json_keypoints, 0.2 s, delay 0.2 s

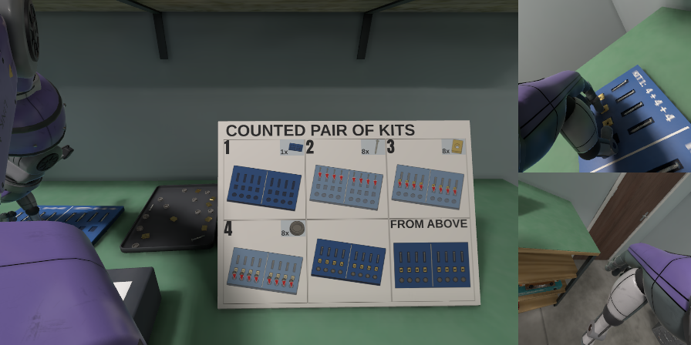R 332 -398 239, 17 0 -98, 98 0 17, 96, tips 15 -12 123, 21 106 124, 4 106 125, -13 107 122. L 124 742 16, -2 2 -100, 73 -69 -3, 14, tips 18 -26 107, 18 -67 107, 7 -44 74, -10 -40 66. Base. Head 45 27. Camera 194 65 370, 63 63 -45, 71 -71 0
{"right": {"points": [311.3, -397.7, 357.3, 275.2, -397.9, 229.0, 389.4, -397.5, 249.3], "thumb": [15.0, -12.1, 123.1], "index": [21.1, 105.7, 124.2], "middle": [4.0, 106.4, 125.3], "ring": [-12.5, 106.8, 121.6]}, "left": {"points": [126.9, 739.4, 136.0, 136.6, 730.6, 15.5, 111.8, 754.1, 16.7], "thumb": [17.7, -26.4, 106.7], "index": [17.5, -67.4, 107.3], "middle": [6.7, -43.6, 73.6], "ring": [-9.8, -40.3, 65.9]}, "base": [0.0, 0.0, 0.000], "head": [0.787, 0.463]}

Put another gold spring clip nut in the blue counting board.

{"right": {"points": [311.2, -397.9, 357.3, 275.1, -398.1, 229.0, 389.3, -397.7, 249.3], "thumb": [14.9, -12.0, 123.1], "index": [21.1, 105.6, 124.3], "middle": [3.9, 106.3, 125.3], "ring": [-12.6, 106.7, 121.6]}, "left": {"points": [173.4, 743.6, 162.6, 181.9, 734.9, 42.0, 158.6, 760.2, 43.5], "thumb": [17.6, -25.9, 107.1], "index": [17.6, -67.5, 107.3], "middle": [6.7, -43.7, 73.7], "ring": [-9.7, -40.3, 66.1]}}
